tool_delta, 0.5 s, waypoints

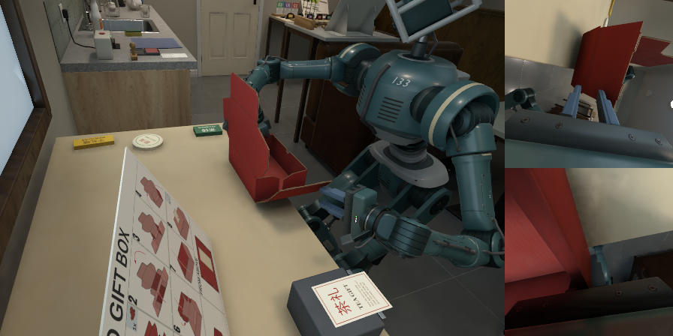R 76 510 893, 33 94 11, -36 2 93, 9. L 213 450 582, -56 23 79, -14 -97 18, 30. Base. Camera 1334, 4 54 84, 100 -8 0

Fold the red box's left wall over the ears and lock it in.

R500500505499496500491 L483539577533478509530 B500500500
